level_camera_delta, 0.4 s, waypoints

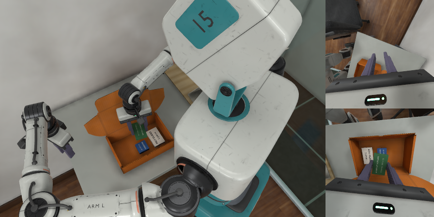R -142 983 564, 2 100 1, -95 2 -30, 49. L -395 886 420, 0 100 -1, -86 0 51, 31. Base. Camera 1847, -3 82 56, 100 4 0

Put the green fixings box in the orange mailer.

R425545478500477502490 L500500499500499500500 B500500500
